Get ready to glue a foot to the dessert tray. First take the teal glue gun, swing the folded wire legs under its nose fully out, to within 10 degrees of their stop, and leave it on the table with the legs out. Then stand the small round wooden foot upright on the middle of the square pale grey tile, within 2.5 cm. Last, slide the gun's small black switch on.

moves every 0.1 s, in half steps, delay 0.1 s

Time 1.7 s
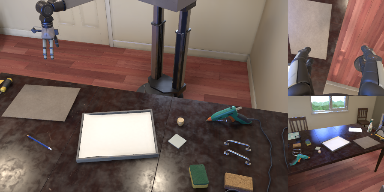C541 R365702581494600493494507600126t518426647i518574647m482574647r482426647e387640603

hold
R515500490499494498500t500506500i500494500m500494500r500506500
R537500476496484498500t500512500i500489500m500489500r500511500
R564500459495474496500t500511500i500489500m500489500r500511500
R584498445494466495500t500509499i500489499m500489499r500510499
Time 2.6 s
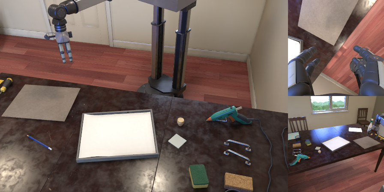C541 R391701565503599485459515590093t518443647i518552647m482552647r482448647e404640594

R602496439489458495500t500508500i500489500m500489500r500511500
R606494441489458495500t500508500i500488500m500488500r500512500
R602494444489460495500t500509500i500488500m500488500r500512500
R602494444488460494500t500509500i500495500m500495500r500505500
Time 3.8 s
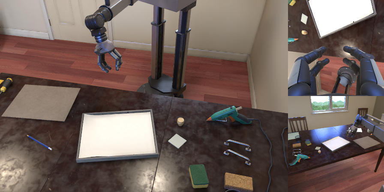C541 R461697530531592475408536517045t518468646i518529646m482529646r482471646e450640569

R607488453484462494500
R609488453484460494500
R611486455482460496500
R611486455481462494500
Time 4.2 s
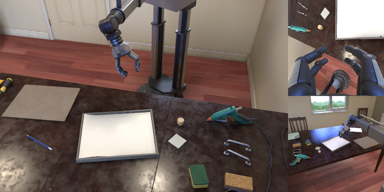C541 R485694520542588475409539485048t518468646i518532647m482532647r482468647e466640560

R608486459481462494500
R612484457481462494500
R610484458481464494500
R611484460481462494500
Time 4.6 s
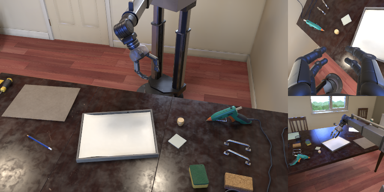C541 R509691511552582477419538455048t518468646i518532647m482532647r482468647e481640551

R610482461480462492500
R611482460480464492500
R612482461478464494500
R612480461477464492500
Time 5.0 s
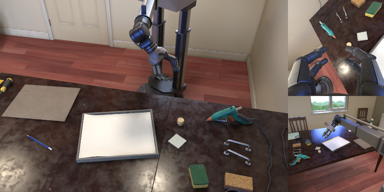C541 R534688503561577481437533430048t518468646i518532647m482532647r482468647e498640541

R612478461476464490500
R611478462476466490500
R610480465476468490500
R612478464476466490500
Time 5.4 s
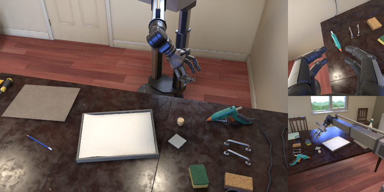C541 R555684497570570485457524413048t518468646i518532647m482532647r482468647e514640531

R612478464476468490500
R609478463475468489500
R598478469476472490500
R577482474481478491500
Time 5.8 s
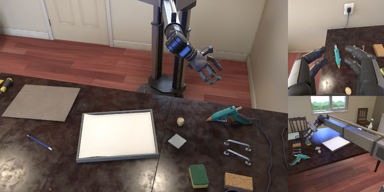C541 R583678489578562491484507402048t518468646i518532647m482532647r482468647e532640520

R550486484488486494500
hold
R503498500
hold
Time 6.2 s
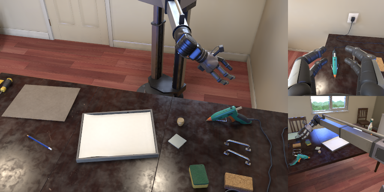C541 R592676486581558494492500400048t518468646i518532647m482532647r482468647e540640515

hold
R487500512500500500500
R471500531500496500500
R472498533
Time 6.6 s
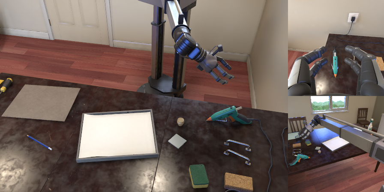C541 R590676488581558494492500400048t518468646i518532647m482532647r482468647e540640516

R486500518
hold
R502500499
hold
hold
